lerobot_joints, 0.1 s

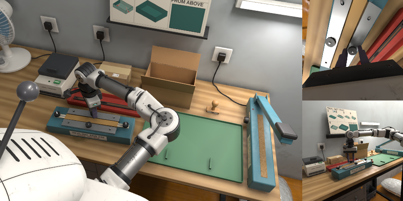R joints 35 105 -87 106 106 -89 118, 689 164 80, -1 0 -100, 72 69 0, 32. Torso joints 505. Base. Camera 58 -219 945, 66 14 -74, 26 -97 5
{"j1.pos": 34.6, "j2.pos": 105.0, "j3.pos": -86.6, "j4.pos": 106.2, "j5.pos": 105.7, "j6.pos": -89.1, "j7.pos": 118.3, "grip.pos": 29, "t1.pos": 504.8, "forward.pos": 0.0, "left.pos": 0.0, "turn_left.pos": 0.0}

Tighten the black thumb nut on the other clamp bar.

{"j1.pos": 34.4, "j2.pos": 102.5, "j3.pos": -84.6, "j4.pos": 106.2, "j5.pos": 104.0, "j6.pos": -91.6, "j7.pos": 89.0, "grip.pos": 30, "t1.pos": 504.3, "forward.pos": -0.2, "left.pos": -0.1, "turn_left.pos": 0.0}
